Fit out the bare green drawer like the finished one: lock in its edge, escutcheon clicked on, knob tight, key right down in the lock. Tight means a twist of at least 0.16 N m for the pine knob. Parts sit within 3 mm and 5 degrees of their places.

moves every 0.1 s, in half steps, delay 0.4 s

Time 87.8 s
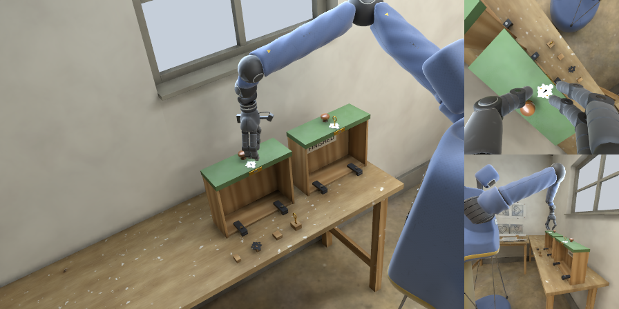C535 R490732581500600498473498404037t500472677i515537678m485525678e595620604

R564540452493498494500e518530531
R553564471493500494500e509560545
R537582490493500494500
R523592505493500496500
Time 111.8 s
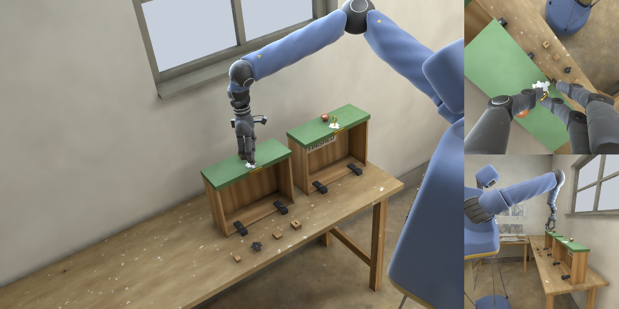C535 R484737582504600492474493404007t500492674i515537678m485507676e588627604

hold
R500500498502500500500
R501502496
R501502496
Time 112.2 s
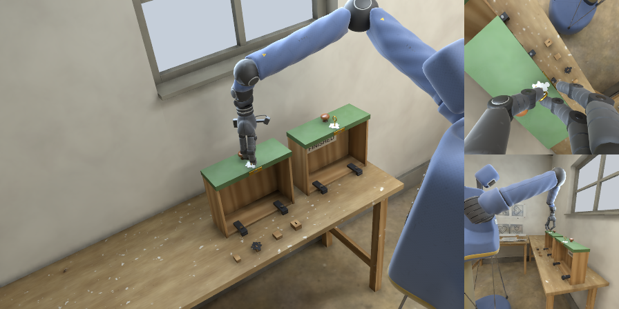C535 R485736581500600494480494402007t500492674i515537678m485507675e591626606

R501502496
R500502498
Rt500502499m500496498
Rt500504498m500494496
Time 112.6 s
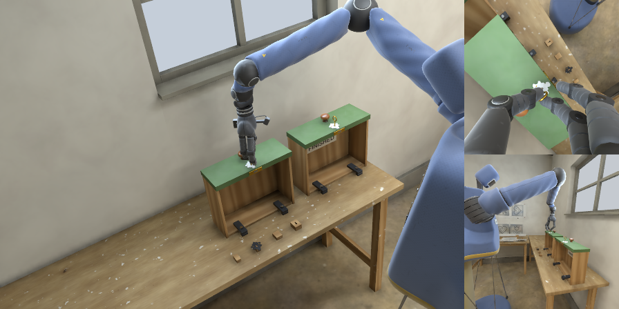C535 R485737582500600494480494402007t500493674i515537678m485507675e591626606

R501502496500498500500t500506498m500492495
Rt500507498m500488493
R501502496500500500500t500508498m500485492
Rt500508497m500482491
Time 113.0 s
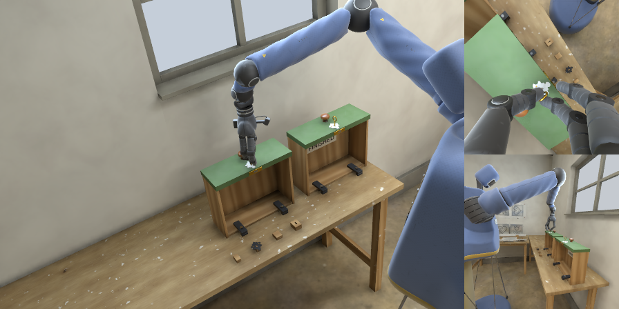C535 R485737582500600494480494402007t500493674i515537678m485507675e591626606

Rt500502499m500498499
Rt500501500m500499500
R499500496500502500500
R499500496500508500500m500497499e496504499
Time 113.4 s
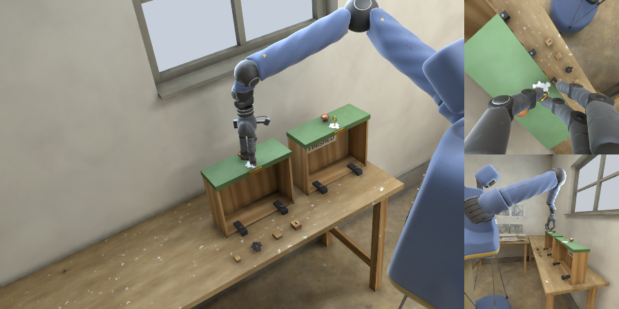C535 R485737582500600494480494402007t500493675i515537678m485508674e591626606

R501500496500516500500t500502499e496506501
R501500494500520498500
R501500494500520498500
R499500494500514500500
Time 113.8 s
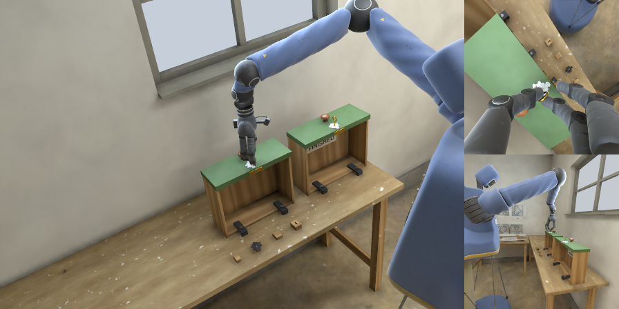C535 R484737582500600494479494402008t500492675i515537678m485509675e591626606

hold
hold
Rt500498500m500501500
hold
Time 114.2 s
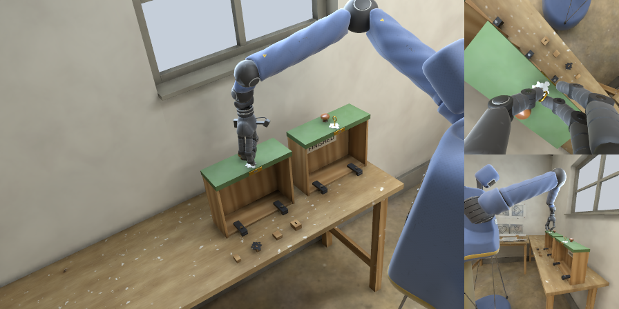C535 R485737581500600494467495406009t500492675i515537678m485509675e591627606

Rm500501500
Rt500498500m500501500
R500498498m500501500
Rm500501500
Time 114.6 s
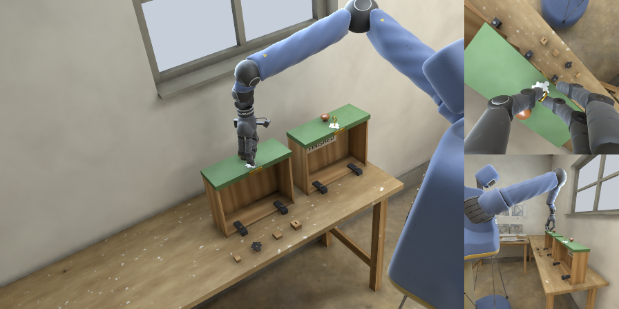C535 R484737581499600494465494407010t500491675i515537678m485510675e591627607

Rt500498500m500501500
Rm500502500
Rm500503501
Rt500498500m500503501
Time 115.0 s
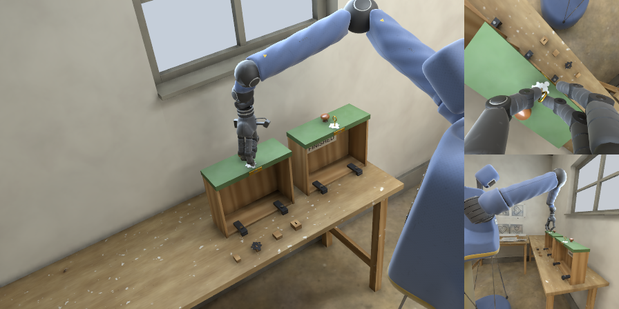C535 R484738581499600494465494407013t500489675i515537678m485511675e591627607

Rm500503501
Rm500503501
Rt500498500m500503501
Rm500503501
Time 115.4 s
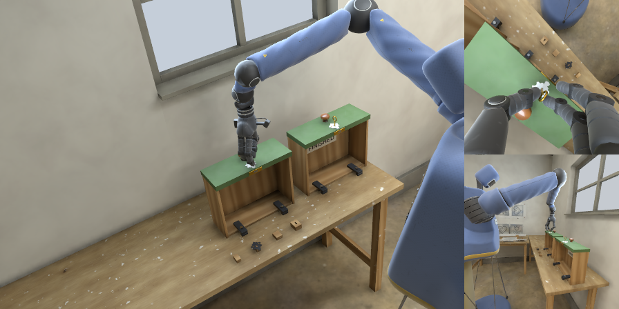C535 R484738581499600494465494407016t500487675i515537678m485513676e591627607

R501496496t500487501m500508501
R501480496
R501460496
R508436493e512464484
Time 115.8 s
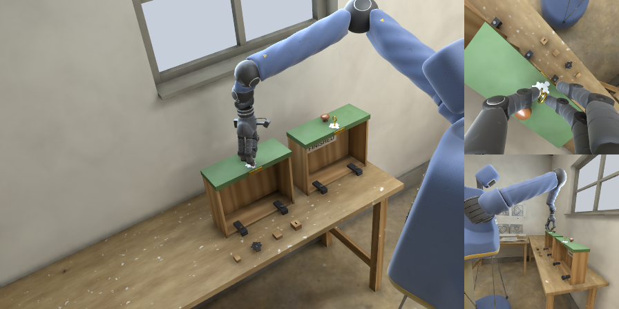C535 R484738581499600494465494407020t500485675i515537678m485517677e591627607

R519422490e521434468
R530416486e532428468
R537422481e535446481
R534432485
